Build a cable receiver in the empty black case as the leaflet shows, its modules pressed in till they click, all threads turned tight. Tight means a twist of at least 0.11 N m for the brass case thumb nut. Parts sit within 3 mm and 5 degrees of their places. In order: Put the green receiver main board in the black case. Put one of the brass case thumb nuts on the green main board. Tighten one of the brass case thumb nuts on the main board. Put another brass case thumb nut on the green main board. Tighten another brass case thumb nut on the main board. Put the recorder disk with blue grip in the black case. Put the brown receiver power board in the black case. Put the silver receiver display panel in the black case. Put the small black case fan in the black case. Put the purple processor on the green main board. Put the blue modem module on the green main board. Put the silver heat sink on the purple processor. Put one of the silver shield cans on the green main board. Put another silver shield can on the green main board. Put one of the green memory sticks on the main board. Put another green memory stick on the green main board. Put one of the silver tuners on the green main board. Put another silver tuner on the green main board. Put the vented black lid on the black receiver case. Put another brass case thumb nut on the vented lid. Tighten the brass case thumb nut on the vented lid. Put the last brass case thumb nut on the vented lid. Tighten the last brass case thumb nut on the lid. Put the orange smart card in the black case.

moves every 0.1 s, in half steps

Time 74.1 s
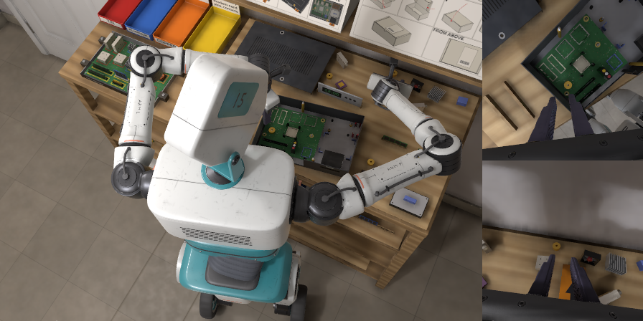C563 R598847496533571563589500454032e595769388 L484835457500600500559500419026e410752453

R509514575500500500500 L400492522498468501500
R510520545 L399502521498468501500
R507512520 L401508519500468500500
R502504506 L401510519501466502500e414500480
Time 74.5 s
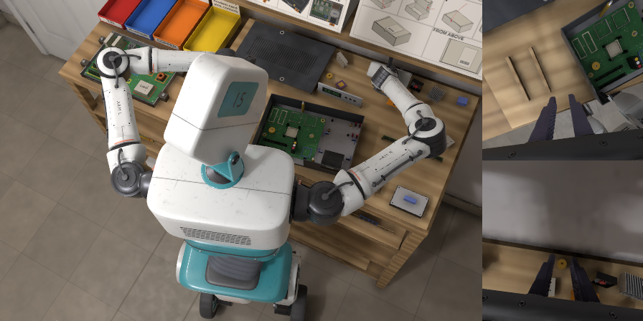C563 R599850507532571562589500454032e590771398 L462834462501600500577499436026e388751451

L402512521500468503500e418498475
L408512519498470501500e424506473
L429510514498476501500e441506476
L451506510500484503500
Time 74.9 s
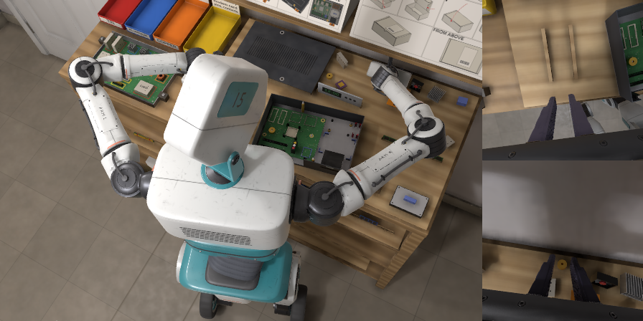C563 R599850508533571563589500454032e590771398 L442837466501600499589499455026e372752445

L476502505
hold
L500500500500500500500
hold
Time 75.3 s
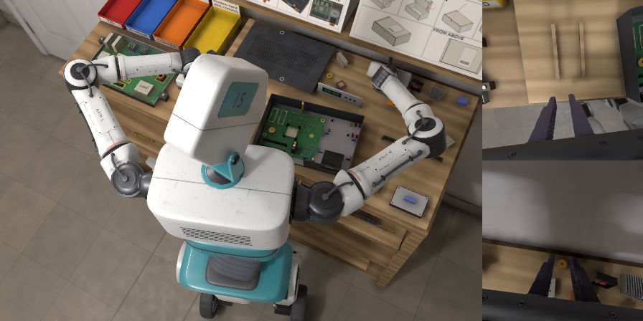C563 R600850508533571563589500454032e590771398 L439837466500600499591500458026e370752444

R500502500
R503512505
R507522510500502500500
R507526513
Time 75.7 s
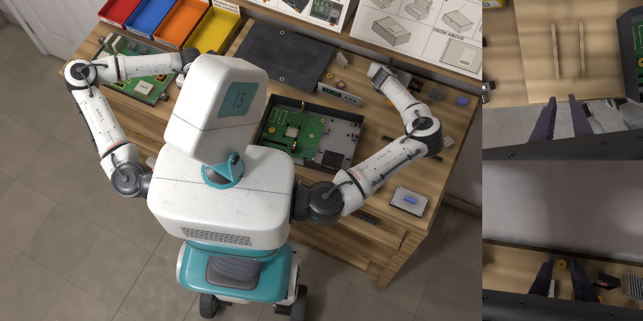C563 R601853509533571562588500453032e589773399 L439837466500600499591500458026e370752444

R505522514
R505514507
hold
hold
R499500498500500500495
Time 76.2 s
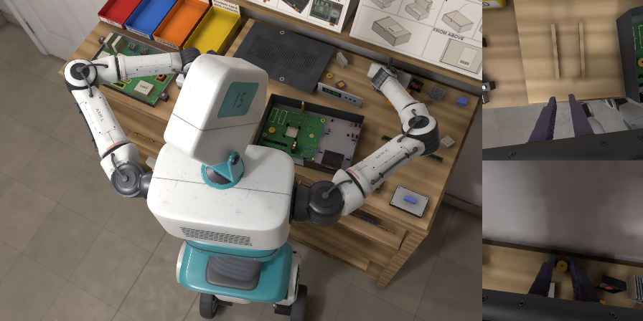C563 R601856510533571562588500453032e588775401 L439837466500600499591500458026e370752444

hold
R500500500
R500500500500500500495
hold
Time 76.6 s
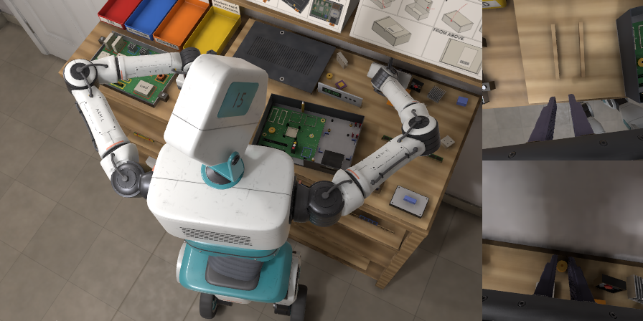C563 R601856510533571562588500453022e588775401 L439837466500600499591500458026e370752444

R500500500500500500495
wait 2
R500500500500500500495
hold
R497498500
R491484491504496499500
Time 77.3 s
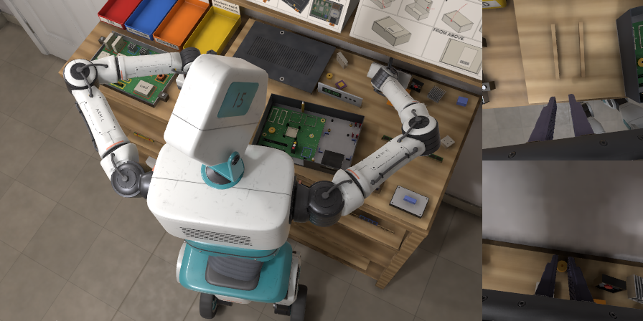C563 R601856510533571562588500453020e588775401 L439837466500600499591500458026e370752444

R484468477506490498500
R469454456509482496500
R450448440511476495500e541480417
R435450433510472497500e536484416
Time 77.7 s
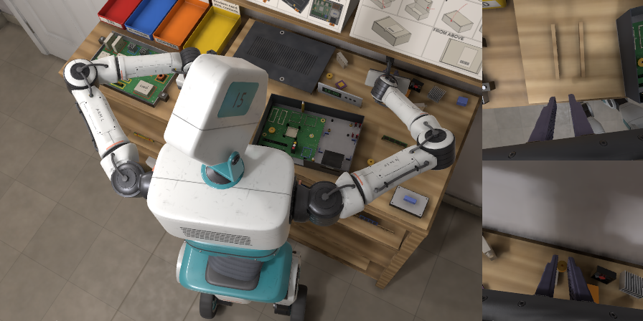C563 R594846501527565571593500465020e595771388 L439837466500600499591500458026e370752444

R425460433506470498500
R415474436497470500500
R405484440490470503500
R402490442485468503500
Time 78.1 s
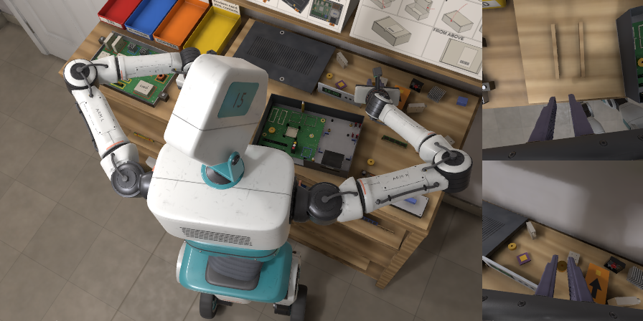C563 R575840487511566575599500486020e600770373 L439837466500600499591500458026e370752444

R402494442484468502500e502484482
R401494441483468500500
R401494441483468500500
R401494441483470500500
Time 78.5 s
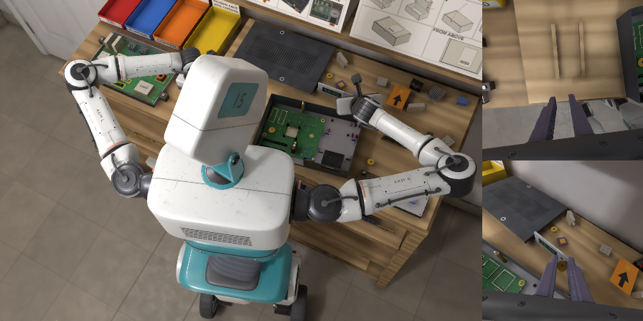C563 R554838474493574567599500510020e600767370 L439837466500600499591500458026e370752444

R404494441484468499500
R413500444488466497500e497486512
R423508447493464497500
R435516453497462500500
